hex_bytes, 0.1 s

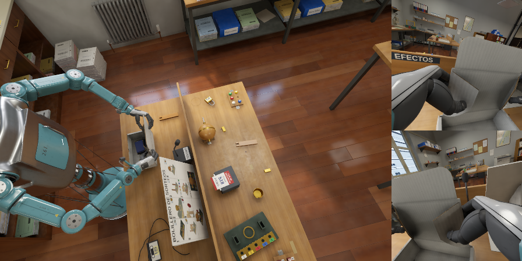R -380 1154 453, -10 59 80, 99 0 12, 20, tips 13 26 125, 21 61 126, 4 61 125. L -416 1153 612, 26 59 -77, -95 0 -33, 24, tips 13 -25 124, 21 -62 125, 4 -67 125. Base. Camera 1311, -9 89 45, 100 10 0

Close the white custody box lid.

8157FD816800800800F1F8008467E78007CE7F48007D87E88067FF816800800800DE980080080080080F7FD800800800800800800
